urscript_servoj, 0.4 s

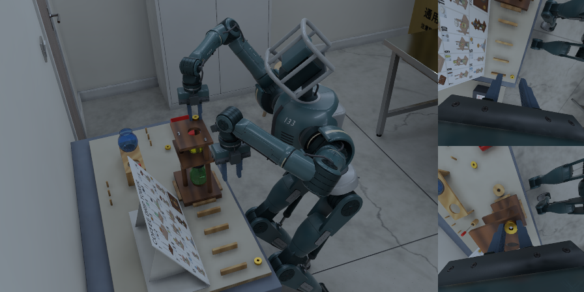R joints 148 25 -126 93 -40 86 148, 419 -128 306, 0 0 -100, -99 15 0, 24. L joints 132 49 -100 99 -60 108 -37, 401 240 314, 0 1 -100, -100 -2 0, 36. Torso joints 306. Base. Camera 717 1250 1252, -21 -76 -61, -95 30 -5
servoj([2.5852, 0.4404, -2.2056, 1.6285, -0.6933, 1.5031, 2.5792]) # right
rq_move(199) # right
servoj([2.3002, 0.8632, -1.7384, 1.7361, -1.0442, 1.8815, -0.6420]) # left
rq_move(172) # left
set_torso([0.306])
set_base([0.000, 0.000, 0.0000])

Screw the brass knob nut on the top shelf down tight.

servoj([2.5903, 0.4367, -2.2063, 1.6183, -0.6870, 1.5116, 2.5899]) # right
rq_move(164) # right
set_base([0.000, 0.000, 0.0001])
